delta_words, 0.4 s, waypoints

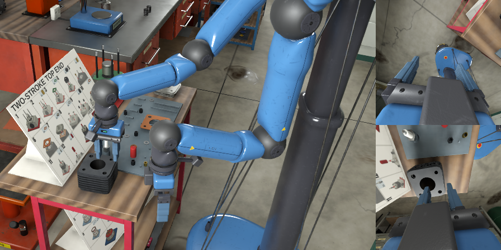R -176 853 1009, 0 100 1, 99 0 -14, 42. L -3 829 799, 0 100 0, -13 0 99, 94. Base. Camera 1775, 5 58 81, 100 -8 0

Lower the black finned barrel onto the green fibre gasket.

R right 2 down 52 tipnear 1 cw 1 L right 0 B500500500
